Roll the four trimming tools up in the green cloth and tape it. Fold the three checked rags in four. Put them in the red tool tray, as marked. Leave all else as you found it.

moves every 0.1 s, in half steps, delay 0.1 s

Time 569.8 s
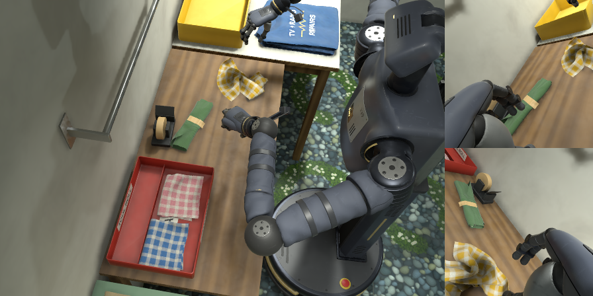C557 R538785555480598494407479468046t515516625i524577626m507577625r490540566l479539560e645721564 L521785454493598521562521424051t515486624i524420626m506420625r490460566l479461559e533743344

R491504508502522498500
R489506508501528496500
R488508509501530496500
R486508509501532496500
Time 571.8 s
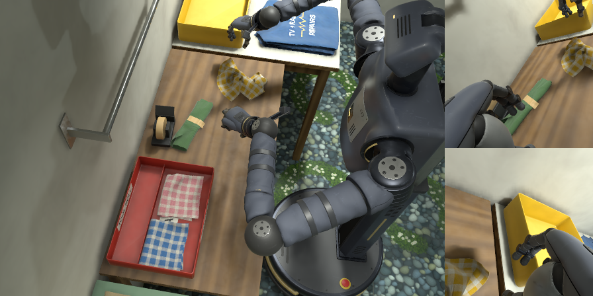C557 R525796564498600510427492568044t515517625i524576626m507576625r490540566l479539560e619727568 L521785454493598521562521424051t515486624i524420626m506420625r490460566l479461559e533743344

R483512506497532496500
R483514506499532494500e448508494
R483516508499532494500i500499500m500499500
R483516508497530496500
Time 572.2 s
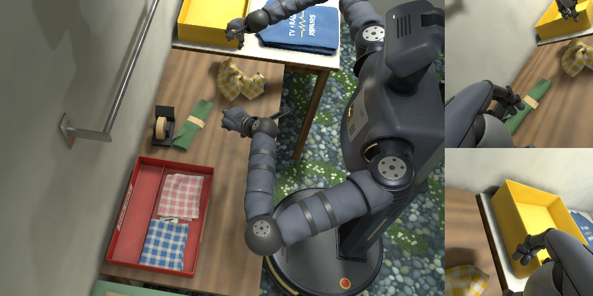C557 R522799566503600508446495584043t515518625i524576626m507576625r490540566l479539560e608730567 L521785454493598521562521424051t515486624i524420626m506420625r490460566l479461559e533743344

R487520505497530496500
R487522505499532496500 L500500500
R489524504499532496500
R490526502497532496500
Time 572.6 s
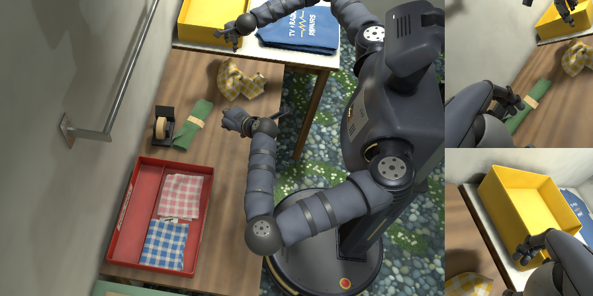C557 R519803567507600505466498594043t515518625i524575626m506575625r490540566l479539560e599733564 L521785454493598521562521424051t515486624i524420626m506420625r490460566l479461559e533743344

R494530501497530496500
R498538502499522496500
R500544502500512498500
R502538500500506500500
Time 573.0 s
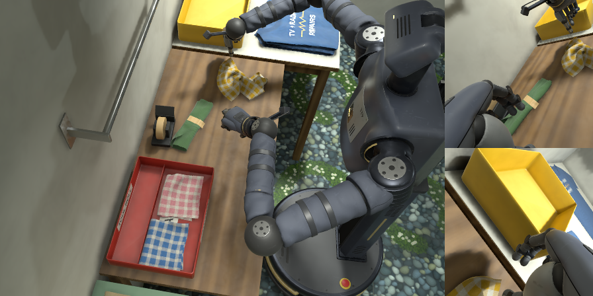C557 R517809567510599501486500599043t515518625i524575626m506575625r490540566l479539560e591737561 L521785454493598521562521424051t515486624i524420626m506420625r490460566l479461559e533743344

R502528498
R502514500
hold
hold
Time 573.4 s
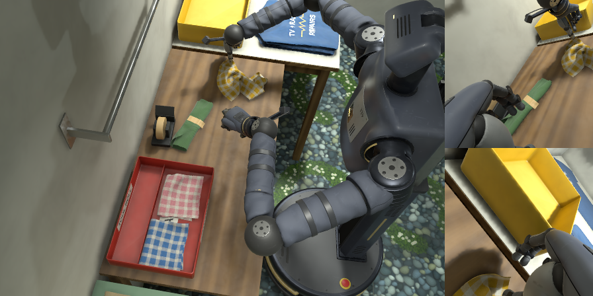C557 R518816567510599501489500599043t515518625i524575626m506575625r490540566l479539560e589739560 L521785454493598521562521424051t515486624i524420626m506420625r490460566l479461559e533743344

R500500500
Rt500501500i500499500
R500502502t500506499i500496499m500497499r500500499l500500499
R501506504t500504500i500496500m500497500r499500500l500501500
R503510504t500505500i500495500m500495500r500500501l500500501
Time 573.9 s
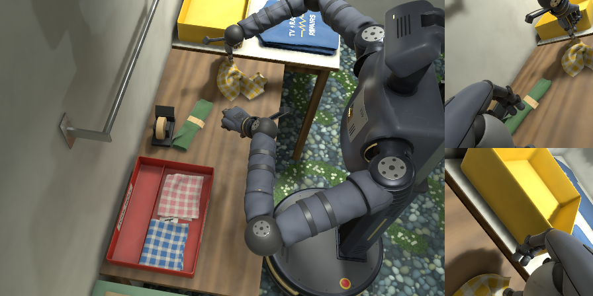C557 R518816568511599501489500599036t515522624i524572625m506573625r490540565l479539559e589739560 L521785454493598521562521424051t515486624i524420626m506420625r490460566l479461559e533743344

R503510504t500499500i500501500m500501500r500500501l500500501
R501510504t500505499i500498499m500498499r500500499l500500499
R500510502t500502500i500498500m500497500r500500499l500500499
R502510502t500503500m500498500
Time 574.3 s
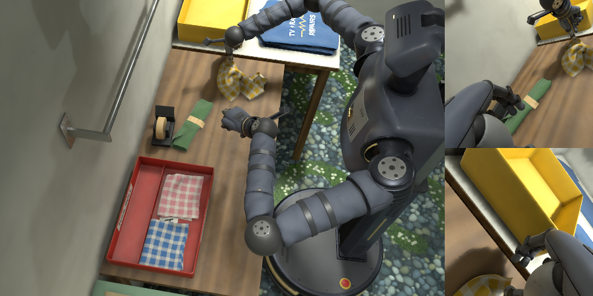C557 R518819569510599501489500599030t515525624i524570625m506571625r490540565l478539559e589740560 L521785454493598521562521424051t515486624i524420626m506420625r490460566l479461559e533743344

R502512500t500506499i499496500m500497500r500500498l501500498
R502512500t500499500i500499500m500499500r500500501l501500501
R500512500t500498500m500500501r500500501
R500510500m500500501
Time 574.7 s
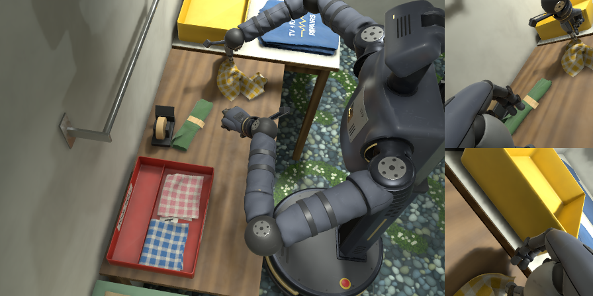C557 R518821569511599501489500599027t515526624i524568625m506569625r490540566l479539559e589741560 L521785454493598521562521424051t515486624i524420626m506420625r490460566l479461559e533743344

R500510498i500501500
R502510498
R502512500
R500512500e493498497
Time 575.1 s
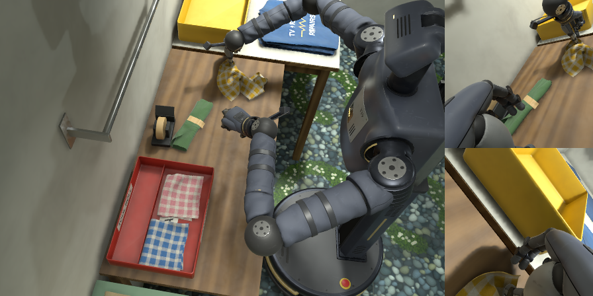C557 R518824568510599501489500599029t515525624i524569625m506569626r490540566l479539560e589742559 L521785454493598521562521424051t515486624i524420626m506420625r490460566l479461559e533743344

R500510500
R500506498
hold
hold
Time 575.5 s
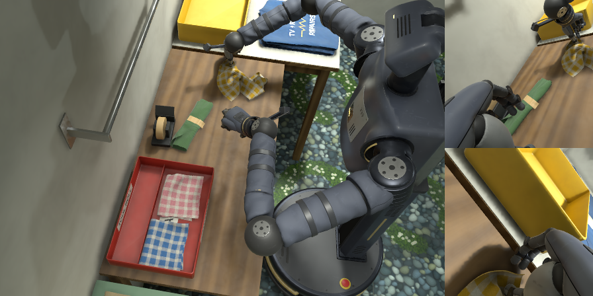C557 R518825568510599501489500599029t515525624i524569625m506569626r490540566l479539560e588742559 L521786454493598521562521424051t515486624i524420626m506420625r490460566l479461559e533743344

hold
Rt500501500m500498499
Rt500505500i500498500m500496499r500500499l500500499
Rt500501500i500499500m500499500r500501500l500500499
Rt500504499i500497499m500498499r500500499
Rt500499500i500501500m500501500r500500501l500500501
Rt500504500i500499500m500498500r500500499l500500499
Rt501507499i500497500m500497500r500500497l500500498
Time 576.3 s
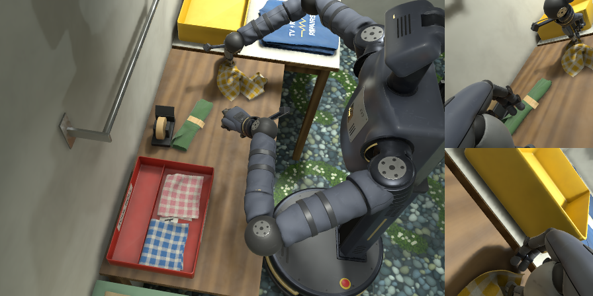C557 R518825568510599501489500599023t515528624i524567625m506566625r490540566l479539559e588742559 L521785454493598521562521424051t515486624i524420626m506420625r490460566l479461559e533743344

Rt501510498i499495499m500495499l501500497
Rt500498500i500501500m500501500r500500502l500500501
Rt499495502i500500501m500502501r500500502
R500500498t499495502i500502501m500501501r500500502
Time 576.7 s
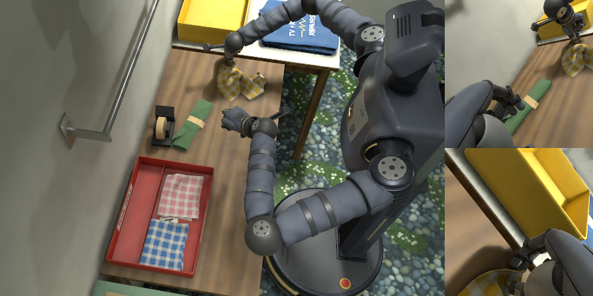C557 R518825568510599501489500599018t515532624i523565625m506564625r490540565l479539559e588742559 L521785454493598521562521424051t515486624i524420626m506420625r490460566l479461559e533743344

Rt500503500i500499500m500498500
Rt500502500m500499500
Rt500506498i500496499m500498499
Rt500499500i500498500m500500501
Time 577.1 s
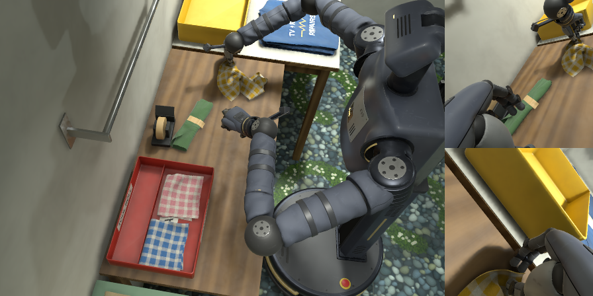C557 R518825568510599501489500599015t515533624i523564625m506563625r490540566l478539559e588742559 L521785454493598521562521424051t515486624i524420626m506420625r490460566l479461559e533743344

Rt500503499m500498500
Rt500506499i500499500m500497499r500500498l501500498
Rt501510498i500497499m500495498r500500497
Rt500497501i500501500m500500501r500500501l500500501
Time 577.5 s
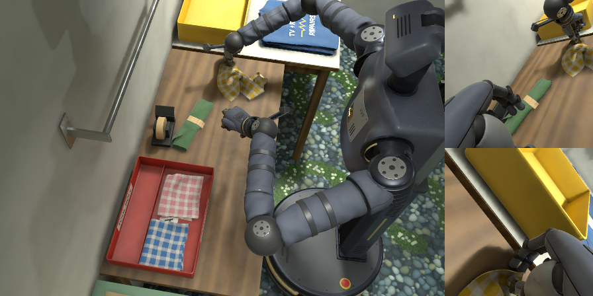C557 R518825568510599501489500599008t515538623i523562625m506560624r490540565l479539558e588742559 L521785454493598521562521424051t515486624i524420626m506420625r490460566l479461559e533743344

Rt500498500i500499500m500499500r500500501l500500501
Rt499495502i500498501m500499501r500500502l500500502
R502500498
Rt500499500i500501500
